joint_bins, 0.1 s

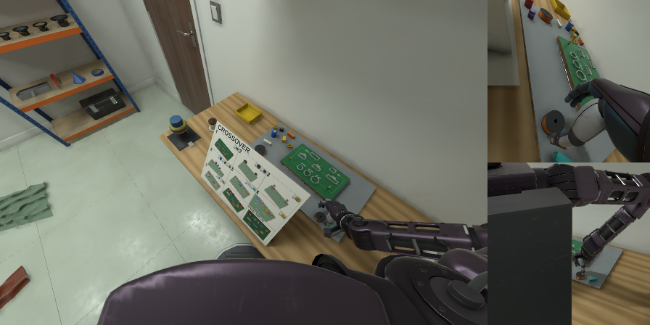R joints 55 80 -124 120 -23 -44 115, 290 -314 62, 0 0 -100, 100 -4 0, 53, tips 13 6 105, 20 72 106, 5 72 105, -9 34 55, -18 33 50. Torso joints 800. Base. Camera 119 -3 707, 54 0 -84, 0 -100 0

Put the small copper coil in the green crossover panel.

123 123 129 121 124 128 134 169 128 128 128 128 128 128 128 128 128 128 128 128 128 128 128 128 128 128 128
